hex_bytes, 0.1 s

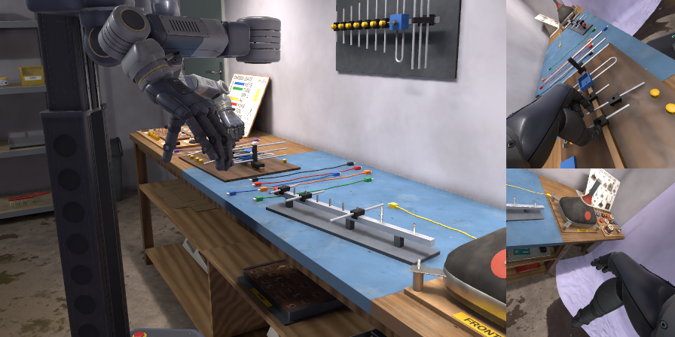R -102 187 823, 0 100 0, 91 0 -42, 96, tips 15 -12 123, 21 106 124, 4 106 125, -13 107 122, -28 104 102. L -101 391 1916, 2 100 -4, -47 4 88, 16, tips 15 -25 124, 15 -68 126, 6 -44 74, -10 -40 66, -21 -39 60. Base. Camera 452, -1 24 97, 100 4 0

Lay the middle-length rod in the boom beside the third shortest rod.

80080080080080080000080080080080080080080080080080080080080080080080A81D83F800800800D66800800800800800800800800800800800800800800800800800800
